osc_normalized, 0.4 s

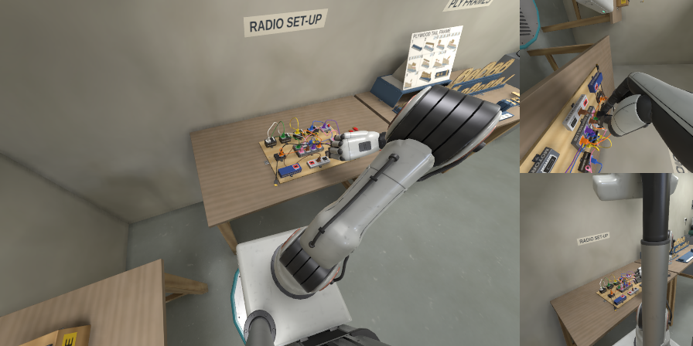R 462 -319 125, 72 14 -68, -16 99 4, 0, tips 21 52 176, 23 84 178, 10 64 89, -15 61 79, -31 59 72. Base. Camera 11 136 715, 57 -14 -81, -25 -97 0

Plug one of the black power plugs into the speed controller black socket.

[0.151, -0.104, -0.284, 0.008, -0.022, 0.014, 1.00, 0.000, 0.000, 0.000, 0.000, 0.000, 0.000, 0.000, 0.000, 0.000, 0.000, 0.000, 0.000, 0.000, 0.000, 0.000, 0.000, 0.000, 0.000]
